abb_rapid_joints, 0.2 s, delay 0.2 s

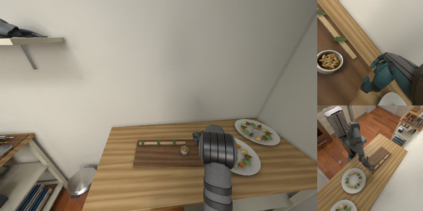R joints 6 31 -23 103 71 28 -84, 542 -153 57, 3 0 -100, 100 5 3, 18, tips 14 18 91, 14 61 92, 5 36 62. Torso joints 533. Base. Camera 29 150 688, 85 -8 -52, -9 -100 0
MoveAbsJ [5.6,31.2,-22.9,103.1,71.0,28.2,-84.5], vmax, fine, tool0;
g_MoveTo 17.9;
Set_thumb [13.6,18.2,90.6];
Set_index [13.9,61.2,92.0];
Set_middle [5.3,36.3,62.1];
Set_torso [533.3];
Set_base [0.0,0.0,0.0];

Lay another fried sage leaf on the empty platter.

MoveAbsJ [1.2,34.9,-13.8,95.0,62.7,41.5,-95.8], vmax, fine, tool0;
Set_thumb [13.6,18.3,90.5];
Set_index [13.8,61.2,91.9];
Set_middle [5.3,36.4,61.7];
Set_base [0.2,0.0,0.0];
